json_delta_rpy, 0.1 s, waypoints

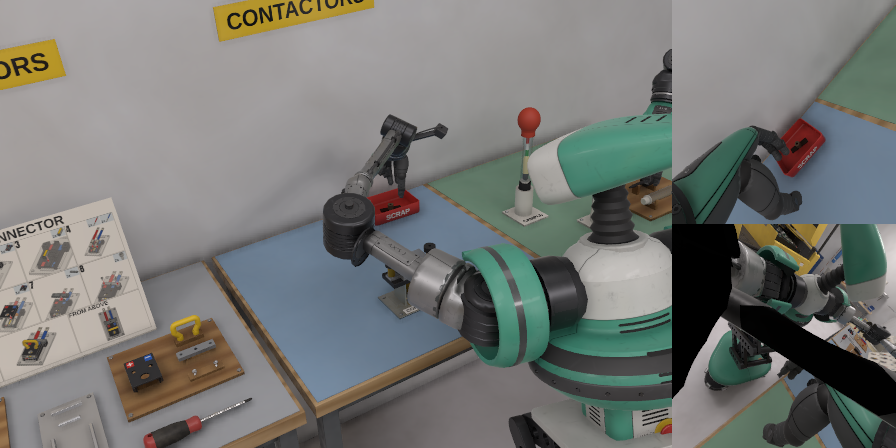R 396 -300 222, 0 0 -100, -67 74 0, 72, tips 15 3 124, 23 90 126, 6 91 125, -10 40 66, -21 39 59. L 704 179 135, 2 -1 -100, -100 6 -2, 52, tips 15 -13 124, 24 -80 125, 6 -80 125, -10 -40 66, -21 -39 59. Base. Camera -677 594 896, 85 -15 -51, -23 -97 -9

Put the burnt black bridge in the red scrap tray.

{"right": {"position": {"x": 0.9, "y": 0.3, "z": -0.1}, "rotation": {"roll": 0.0, "pitch": 0.0, "yaw": -0.2}, "index": {"index_x": 0.0, "index_y": 0.2, "index_z": 0.0}, "middle": {"middle_x": 0.1, "middle_y": 0.4, "middle_z": 0.0}, "little": {"little_x": -0.7, "little_y": 0.0, "little_z": 0.2}}, "left": {"position": {"x": -12.9, "y": 1.3, "z": -2.6}, "rotation": {"roll": 0.0, "pitch": 1.1, "yaw": 0.0}, "grip": 0.54, "thumb": {"thumb_x": 0.0, "thumb_y": -0.1, "thumb_z": 0.0}, "index": {"index_x": 0.2, "index_y": -0.7, "index_z": 0.0}, "middle": {"middle_x": 0.0, "middle_y": -0.5, "middle_z": -0.1}, "ring": {"ring_x": -0.1, "ring_y": 0.3, "ring_z": -0.2}, "little": {"little_x": 0.3, "little_y": 0.0, "little_z": 0.0}}, "base": {"forward": 0.0, "left": -0.2, "turn_left": -0.1}}
